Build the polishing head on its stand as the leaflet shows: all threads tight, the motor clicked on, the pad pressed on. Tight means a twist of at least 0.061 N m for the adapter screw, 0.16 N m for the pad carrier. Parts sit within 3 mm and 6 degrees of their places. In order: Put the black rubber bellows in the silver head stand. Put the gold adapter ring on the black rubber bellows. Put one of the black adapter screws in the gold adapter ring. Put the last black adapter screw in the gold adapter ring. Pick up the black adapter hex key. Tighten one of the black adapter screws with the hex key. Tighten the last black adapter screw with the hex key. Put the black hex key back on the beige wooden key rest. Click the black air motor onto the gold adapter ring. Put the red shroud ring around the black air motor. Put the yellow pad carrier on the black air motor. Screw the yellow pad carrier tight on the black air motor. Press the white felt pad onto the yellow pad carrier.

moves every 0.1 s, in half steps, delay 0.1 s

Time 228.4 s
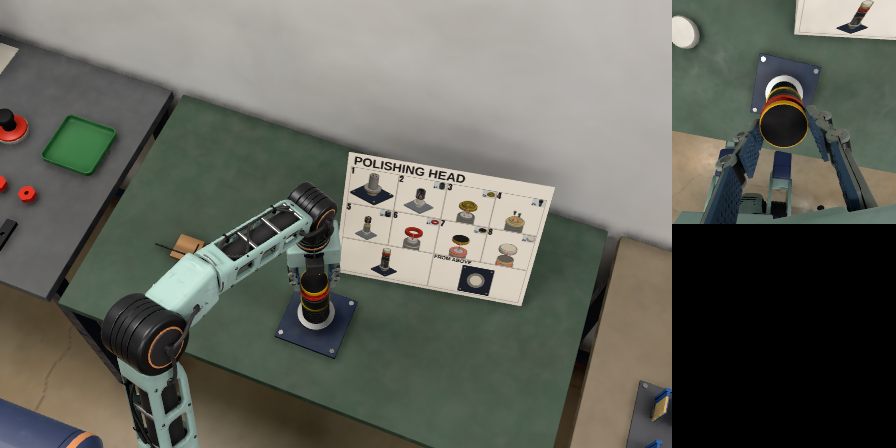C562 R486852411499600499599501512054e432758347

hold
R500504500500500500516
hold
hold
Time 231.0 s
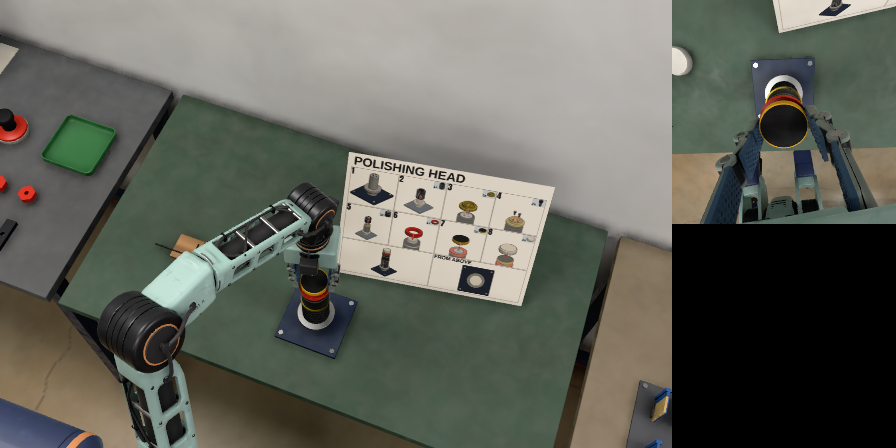C562 R486853411499600499599501486054e430758348

R500500500500502500516
hold
hold
hold
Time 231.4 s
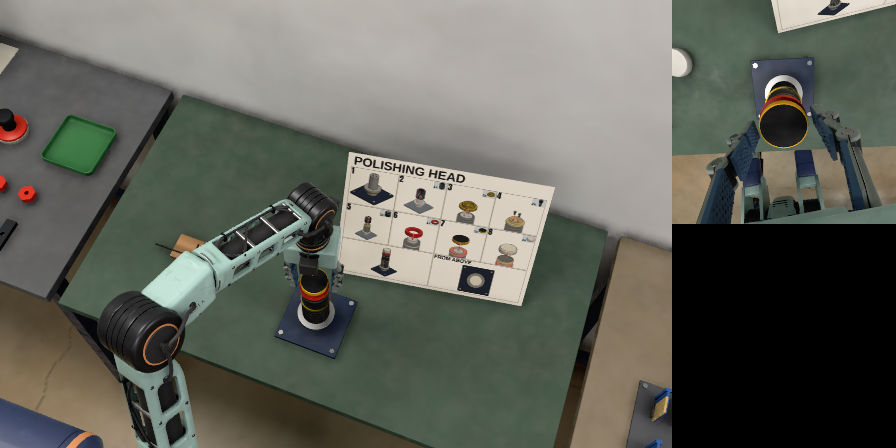C562 R486853411499600499599501485070e430758348

hold
hold
R498474501502500499500
R494448505504498499512
R475436517511492501500
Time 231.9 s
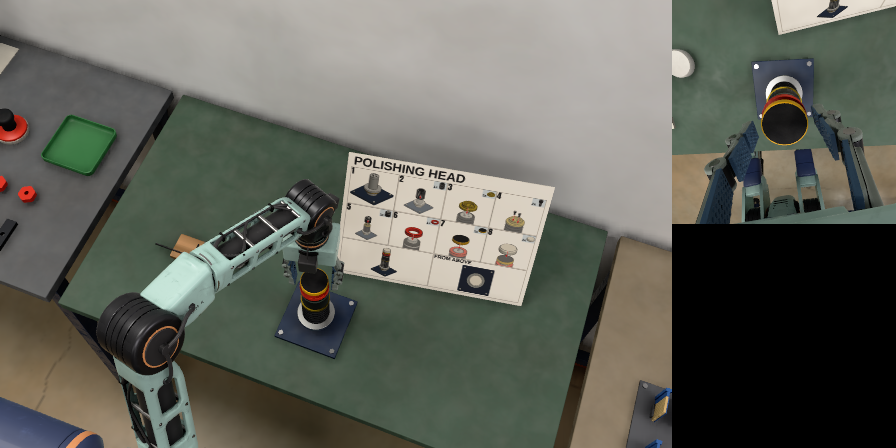C562 R486849411500600500599500486071e430758347

R456442535521488504500
R438476547528484503500
R429518552530482502500
R424546556530482502500
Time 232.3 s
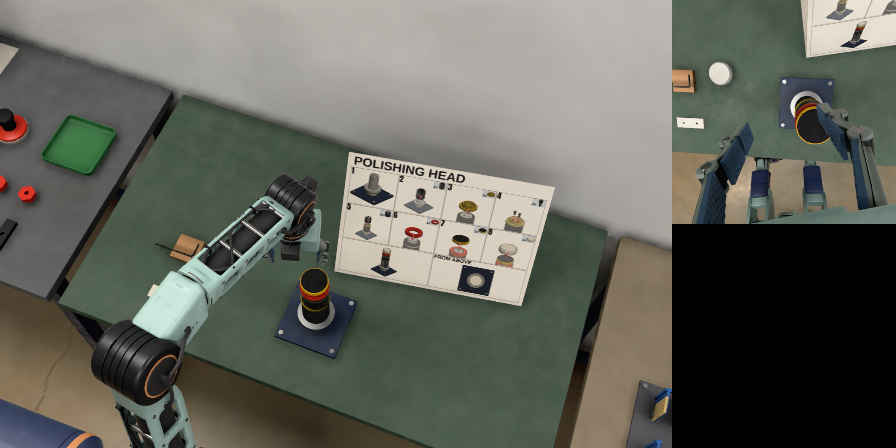C562 R475841419497599517600504496083e432754336

R426556554528482503500
R429564552528482503500
R430568551528484503500
R434572548528484503500
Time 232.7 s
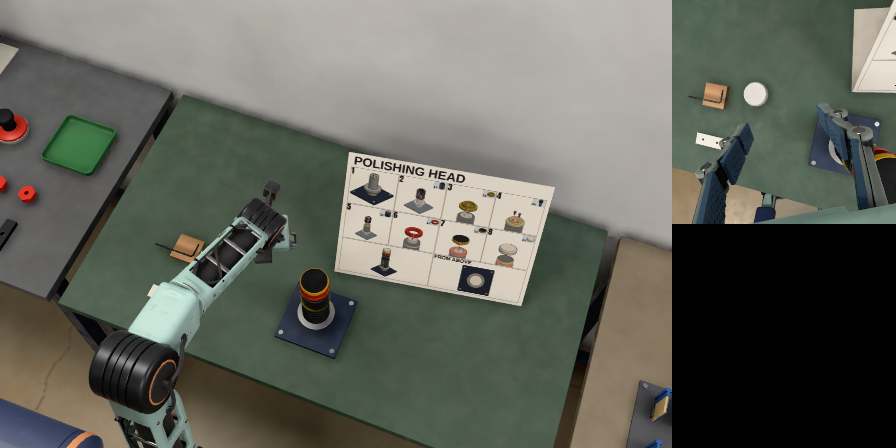C562 R458853431491593536599505510083e431753332

R443574543528484503500
R454578535527484502500
R466574525524486501500
R472572520521488504500
